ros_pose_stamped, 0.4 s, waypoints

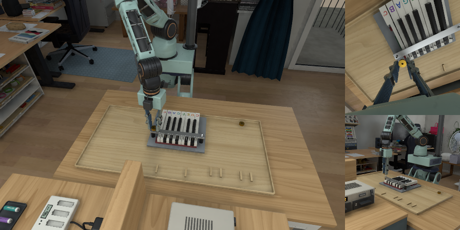R 519 37 113, 1 0 -100, 19 98 0, 25. Base. Camera 1160 209 779, -73 -10 -68, -15 99 0
pose: {position: {x: 0.5187, y: 0.0368, z: 0.1126}, orientation: {x: 0.095, y: 0.995, z: -0.002, w: 0.003}}
gripper: {position: 0.0246}
base: {forward: 0.0000, left: 0.0000, turn_left: 0.000}

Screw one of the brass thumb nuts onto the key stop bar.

pose: {position: {x: 0.5000, y: 0.0232, z: 0.1063}, orientation: {x: -0.144, y: 0.990, z: -0.003, w: 0.001}}
gripper: {position: 0.0002}
base: {forward: 0.0000, left: 0.0002, turn_left: 0.000}
